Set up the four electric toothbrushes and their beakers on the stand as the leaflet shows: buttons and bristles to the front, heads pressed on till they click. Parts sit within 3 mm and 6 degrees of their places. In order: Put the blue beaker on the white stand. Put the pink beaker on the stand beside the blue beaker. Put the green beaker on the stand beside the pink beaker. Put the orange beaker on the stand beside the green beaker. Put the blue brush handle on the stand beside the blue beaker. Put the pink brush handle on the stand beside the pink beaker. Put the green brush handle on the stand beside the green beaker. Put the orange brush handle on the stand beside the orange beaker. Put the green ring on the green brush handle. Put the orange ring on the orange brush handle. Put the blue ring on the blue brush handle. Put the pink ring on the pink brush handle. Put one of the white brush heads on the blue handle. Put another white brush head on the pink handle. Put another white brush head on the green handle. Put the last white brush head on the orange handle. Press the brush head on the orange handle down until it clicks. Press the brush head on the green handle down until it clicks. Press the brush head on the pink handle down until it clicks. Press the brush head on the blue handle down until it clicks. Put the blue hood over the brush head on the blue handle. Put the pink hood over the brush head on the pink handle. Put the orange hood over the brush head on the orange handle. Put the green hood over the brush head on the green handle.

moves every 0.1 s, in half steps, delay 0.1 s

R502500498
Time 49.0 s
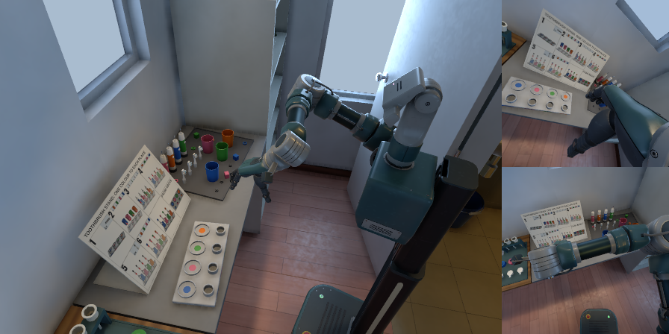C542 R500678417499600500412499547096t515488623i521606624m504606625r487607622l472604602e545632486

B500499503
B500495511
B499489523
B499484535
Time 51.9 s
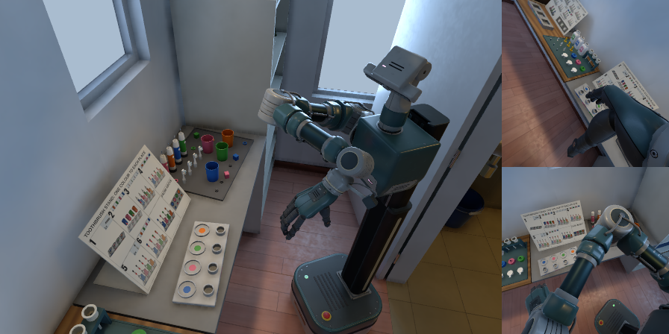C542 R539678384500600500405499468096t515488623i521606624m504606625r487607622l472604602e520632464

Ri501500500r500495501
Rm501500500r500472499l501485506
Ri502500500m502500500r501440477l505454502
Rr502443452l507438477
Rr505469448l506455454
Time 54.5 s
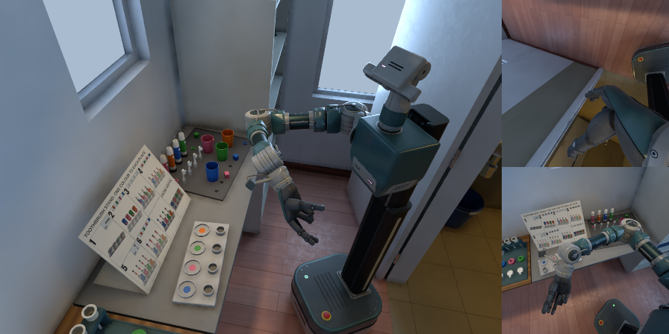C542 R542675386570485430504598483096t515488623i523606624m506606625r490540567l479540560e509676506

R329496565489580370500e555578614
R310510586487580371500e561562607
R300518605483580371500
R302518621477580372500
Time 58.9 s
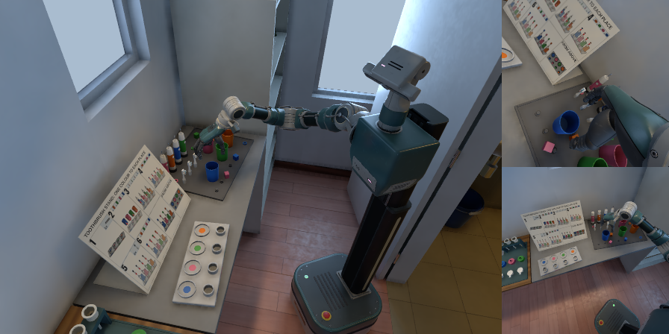C542 R460720509500600500403500475079t515499624i524592625m506595625r490540567l479540560e548704556

R502530498t500502500i500499500m500498500
R504520497m500499500l500499500
R504512497
hold
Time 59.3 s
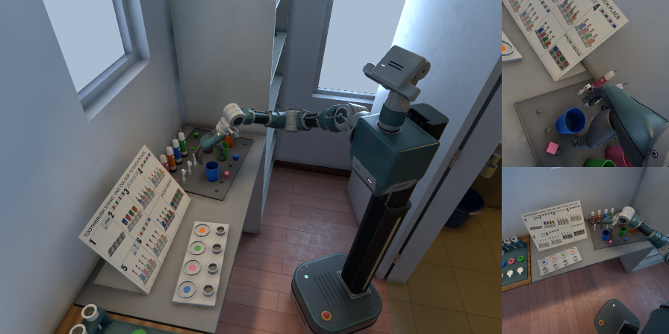C542 R460725509501600500403501475074t515503625i524591625m506592625r490540566l479539559e549706556

hold
hold
R502510500
R502522500498500500500t500503500i500497500m501497500
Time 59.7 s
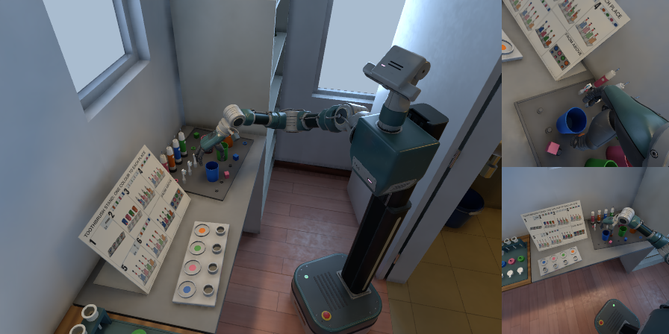C542 R460726509500600500403500475074t515502624i524591625m506591625r490540566l478539560e549706556

R504532499t500505500i500495500m501495500
R502532498t500505500i500495500m500495500
R502532498t500505500i500495500m500495500
R502528498t500505500i500495500m500495500
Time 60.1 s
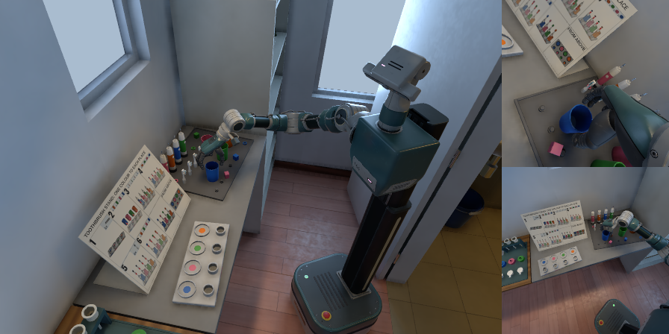C542 R460733509501600499403500475064t515507624i524586625m506586625r490540566l478539560e551708556

R504518499t500505500i500495500m500495500
Rt500505500i500495500m500495500
Rt500504500i500495500m500495500
Rt500504500i500495500m500495500
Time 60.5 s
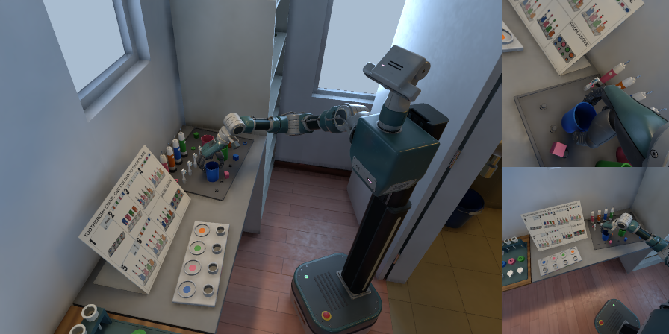C542 R460736509501600499403500475053t515512624i524580625m506580625r490540566l478539560e553710555

Rt500499500i500501500m500495500
Rt500504500i500498500m500499500
Rt500512499i499495499m500497499r500501498l501501498
Rt501519498i499491499m500494498r500500497
Rm500492498r500500497l501500497
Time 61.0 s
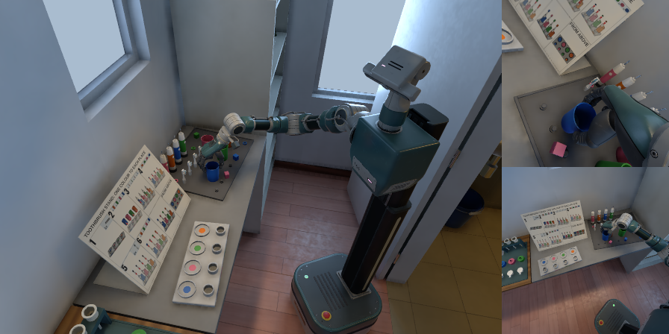C542 R460736509500600499403500475051t515512624i524579625m506578626r490540565l479539559e552710555

Rt501519497i499490499m500491498r500500497l500500497
Rr500500497
Rr500500497l500500498
Rr500500497l501501498
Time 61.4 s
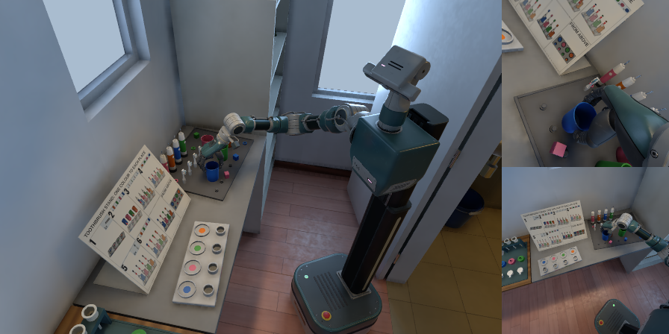C542 R460736509500600499403500475049t515514624i524578625m507578625r490540561l479539556e552710555

hold
R502494498r500501498l500501498
R501480494
R502464484
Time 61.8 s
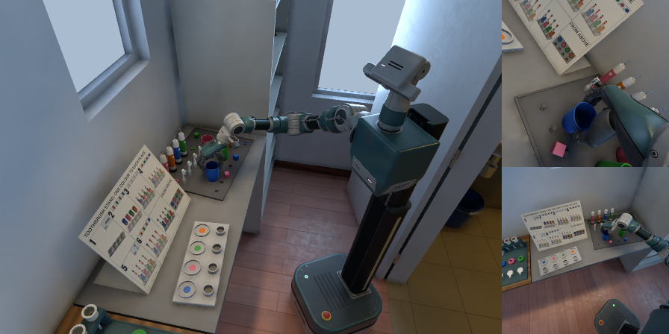C542 R460736509500600499403500475049t515514624i524578625m507578625r491540558l479540553e552710555

R501458462500498502500r499501499l500501498
R497462436
R496476410500496500500
R494486392500494500500r500501499
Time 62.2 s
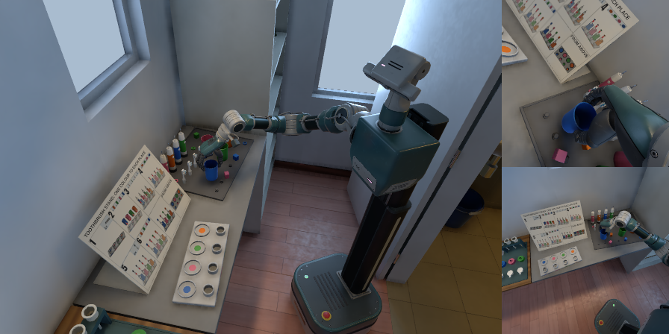C542 R459729502500600499403499475049t515514624i524578625m507578625r490541557l478541551e547709552

R493494386502494500500
R493494386500494500500
R493496386500494500500
R495498386500492500500
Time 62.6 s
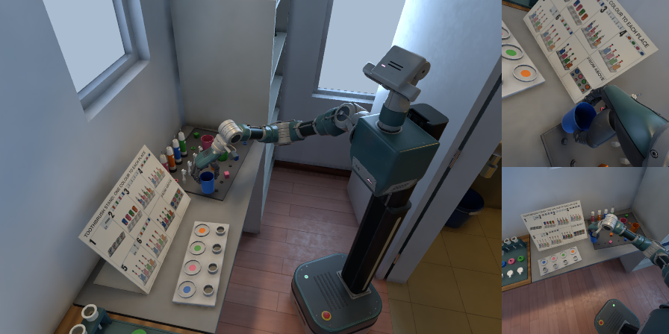C542 R457727476500600499405500470049t515514624i524578625m507578625r490542556l478542551e535713534

R495498384500492502500
R493498384500494502500
R493496384500494500500
R493496386500492500500
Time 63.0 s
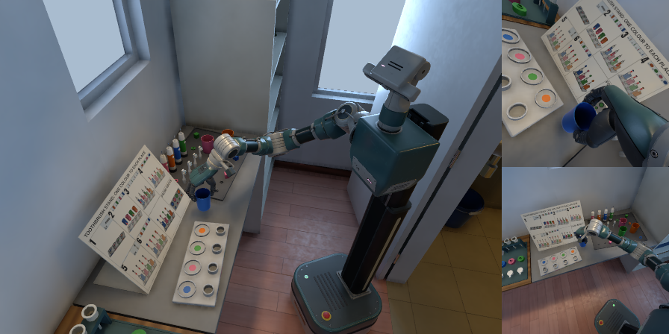C542 R456727453500600500406500465049t515514624i524578625m507578625r490542556l478542551e527713516

R493498386498492502500
R493498386498492502500
R495498384500494500500
R495496384500494500500
